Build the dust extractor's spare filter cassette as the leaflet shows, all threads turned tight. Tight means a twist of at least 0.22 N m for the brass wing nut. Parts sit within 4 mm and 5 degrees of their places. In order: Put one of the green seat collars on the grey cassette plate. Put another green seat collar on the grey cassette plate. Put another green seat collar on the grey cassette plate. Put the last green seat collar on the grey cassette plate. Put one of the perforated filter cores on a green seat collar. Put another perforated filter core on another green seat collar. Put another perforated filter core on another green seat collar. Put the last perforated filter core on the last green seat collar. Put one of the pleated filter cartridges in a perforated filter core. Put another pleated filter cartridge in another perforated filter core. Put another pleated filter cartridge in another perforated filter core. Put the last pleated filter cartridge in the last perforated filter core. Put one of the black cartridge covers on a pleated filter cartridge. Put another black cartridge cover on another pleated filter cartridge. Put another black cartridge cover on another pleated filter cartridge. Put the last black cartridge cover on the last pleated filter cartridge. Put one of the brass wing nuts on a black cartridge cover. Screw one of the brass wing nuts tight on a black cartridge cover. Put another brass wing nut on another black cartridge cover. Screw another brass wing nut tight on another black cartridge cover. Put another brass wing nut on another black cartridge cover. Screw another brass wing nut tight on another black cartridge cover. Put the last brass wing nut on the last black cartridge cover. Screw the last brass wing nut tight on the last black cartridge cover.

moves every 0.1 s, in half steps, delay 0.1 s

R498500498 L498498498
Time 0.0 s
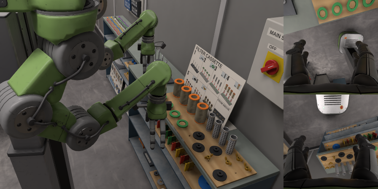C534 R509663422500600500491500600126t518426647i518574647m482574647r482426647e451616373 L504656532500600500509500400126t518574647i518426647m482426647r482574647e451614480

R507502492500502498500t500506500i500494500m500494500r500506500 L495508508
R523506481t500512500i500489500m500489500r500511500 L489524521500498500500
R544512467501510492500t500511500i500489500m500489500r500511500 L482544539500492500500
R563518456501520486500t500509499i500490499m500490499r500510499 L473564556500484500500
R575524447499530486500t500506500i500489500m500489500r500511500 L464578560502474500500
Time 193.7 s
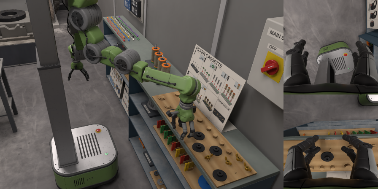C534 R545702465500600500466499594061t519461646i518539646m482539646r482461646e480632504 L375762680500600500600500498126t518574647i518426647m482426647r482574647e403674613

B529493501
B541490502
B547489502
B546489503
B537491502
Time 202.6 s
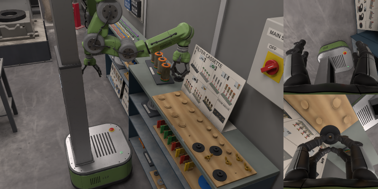C534 R550675558500600499405501532019t519482647i518516646m482506643r482493643e478634541 L401754683500600500600500499126t518574647i518426647m482426647r482574647e428666616

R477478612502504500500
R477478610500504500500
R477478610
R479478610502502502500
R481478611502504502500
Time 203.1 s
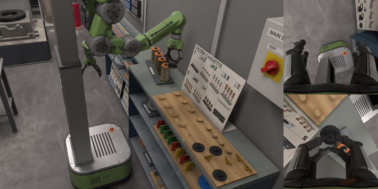C534 R545670587500600499406501535019t519482647i518516646m482506643r482493643e482631551 L401754683500600500600500499126t518574647i518426647m482426647r482574647e428666616

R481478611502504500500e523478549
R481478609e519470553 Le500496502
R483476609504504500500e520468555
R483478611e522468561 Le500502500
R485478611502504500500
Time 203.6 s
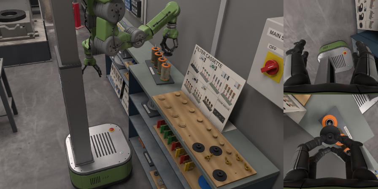C534 R541665613500600499408500538019t519482647i518516646m482506643r482493643e486626562 L401754683500600500600500499126t518574647i518426647m482426647r482574647e428665617

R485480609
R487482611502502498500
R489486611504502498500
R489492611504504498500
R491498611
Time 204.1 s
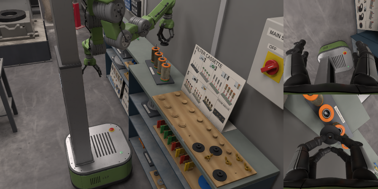C534 R538661645500600499409500541019t519482647i518516646m482506643r482493643e494617586 L401754684500600500600500499126t518574647i518426647m482426647r482574647e428666617

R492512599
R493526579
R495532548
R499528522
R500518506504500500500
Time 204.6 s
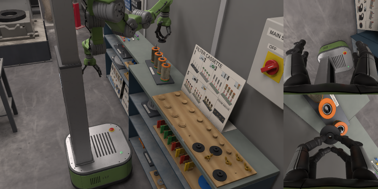C534 R536667663500600499409501541019t519482647i518516646m482506643r482493643e496614598 L401754684500600500600500499126t518574647i518426647m482426647r482574647e428666616

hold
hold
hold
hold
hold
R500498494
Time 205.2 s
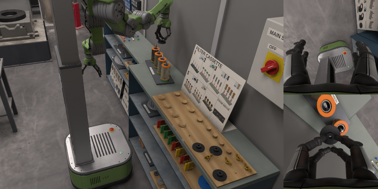C534 R536668664500600500409500541019t519482647i518516646m482506643r482493643e496615598 L401754684500600500600500499126t518574647i518426647m482426647r482574647e428666616

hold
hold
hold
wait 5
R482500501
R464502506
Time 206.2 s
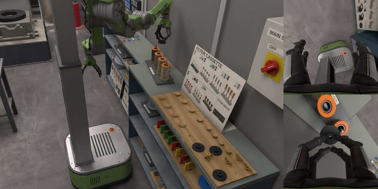C534 R536668663500600500409500541019t519482647i518516646m482506643r482493643e496615598 L401754684500600500600500499126t518574647i518426647m482426647r482574647e428666616

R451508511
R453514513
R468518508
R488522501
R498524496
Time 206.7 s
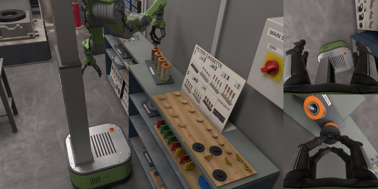C534 R527672666500600500409500541019t519482647i518516646m482506643r482493643e491619599 L401754684500600500600500499126t518574647i518426647m482426647r482574647e428666616

R500528496
R500534498
R498534498
R498522498
hold
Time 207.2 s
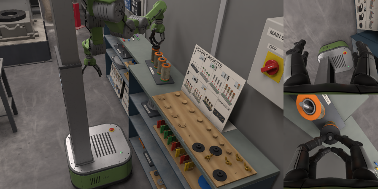C534 R527680666500600500409500541019t519482647i518516646m482506643r482493643e491622598 L401754683500600500600500499126t518574647i518426647m482426647r482574647e428666616

hold
hold
R500500496t500505498i500493497m500499499r500502499
Rt500499500i500499500m500499500r500501500
Ri500501500m500501500r500499500
R498500498t500499500i500502500m500502500r500498500
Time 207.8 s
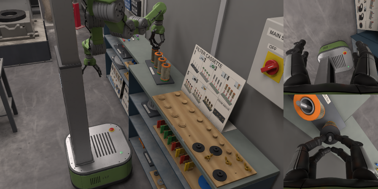C534 R527680666500600500409500541021t519480647i518517647m482507643r482493643e491622598 L401754683500600500600500499126t518574647i518426647m482426647r482574647e428666616

Rt500498500i500502500m500503500r500497500
R498496496t500497500i500503500m500503500r500497500
R498478496t500491500i500510500m500514502r500486502
R500456494t500489500i500512500m500518503r500482503
R503434480t500494500i500509500m500516503r500484503
R507424457500502500500m500510501r500490501e500478476 Le500502500
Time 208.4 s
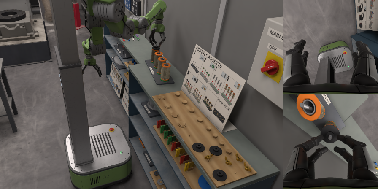C534 R527675666500600500409500541042t519470647i518528647m482522646r482478646e490621597 L401754684500600500600500499126t518574647i518426647m482426647r482574647e428666616

R514434429i500501500
R520454405498502500500m500503500r500497500
R523474390498504500500
R525488384
R525498384498504502500e489506425 Le500502500
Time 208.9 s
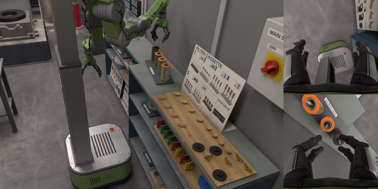C534 R531662645501600501410500543044t519470647i518530647m482529646r482471646e489622581 L401754683500600500600500499126t518574647i518426647m482426647r482574647e428666616

R525506386496504502500e487498427 Le498502500
R527510386496506500500e486504433
R527512386e486510433
R527516386498504500500e486516437
R527518386498506500500
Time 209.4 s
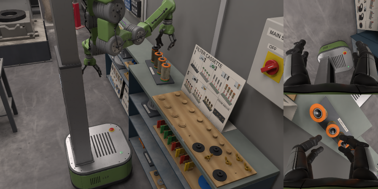C534 R538664616501600501411500546044t519470647i518530647m482530646r482470646e485625562 L401754683500600500600500499126t518574647i518426647m482426647r482574647e428666617

R529522386498506502500
R529522388498504500500
R529524390498504500500
R529524388496506500500e491520460
R529524388498506500500e496524466 Le502504498
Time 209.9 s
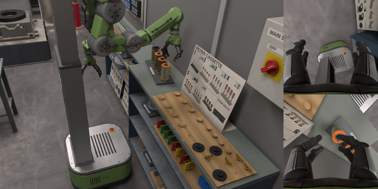C534 R546670588500600501414500550044t519470647i518530647m482530646r482470646e481630549 L401754683500600500600500499126t518574647i518426647m482426647r482574647e428666616

R529524390498504500500e496520468
R529522390498504500500
R529524390498506500500
R531524392
R531524392498504500500
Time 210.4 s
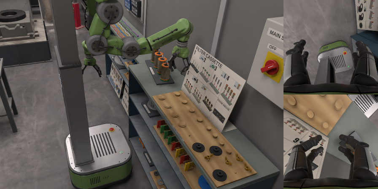C534 R553676559500600501416499554044t519470647i518530647m482530646r482470646e481634541 L401754683500600500600500499126t518574647i518426647m482426647r482574647e428666616

R531524392498506498500
R531524392498506498500e518502475
R533522392498504498500e524496472
R533522392498504498500
R533524392498506498500
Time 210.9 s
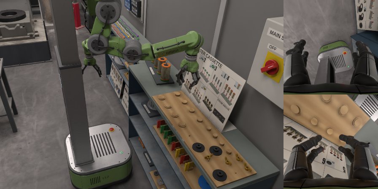C534 R562682532500600500418500558044t519470647i518530647m482530646r482470646e487634534 L401754683500600500600500499126t518574647i518426647m482426647r482574647e428666616

R535522394
R535522394498504500500
R535522394498506500500
R535524394498506498500
R535524394
